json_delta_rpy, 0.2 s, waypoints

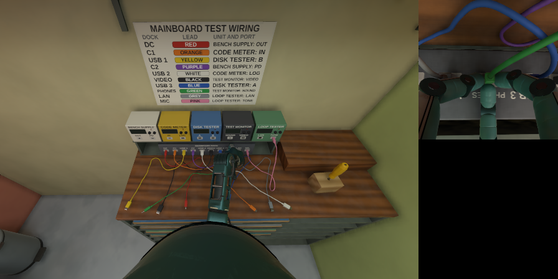R 618 -107 59, 81 5 -59, 24 88 40, 6, tips 0 -15 151, 14 8 151, -2 1 145. Base. Head 0 50. Camera 105 0 763, 64 0 -77, 0 -100 0

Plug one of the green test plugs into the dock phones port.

{"arm": {"position": {"x": 1.0, "y": 0.0, "z": -1.1}, "grip": 0.05, "thumb": {"thumb_x": 0.0, "thumb_y": 1.0, "thumb_z": -1.0}, "index": {"index_x": -1.2, "index_y": -0.3, "index_z": 0.1}, "middle": {"middle_x": -3.0, "middle_y": 2.0, "middle_z": 1.0}}, "base": {"forward": -0.2, "left": 0.0, "turn_left": 0.0}, "head": {"pan": 0.0, "tilt": -0.1}}
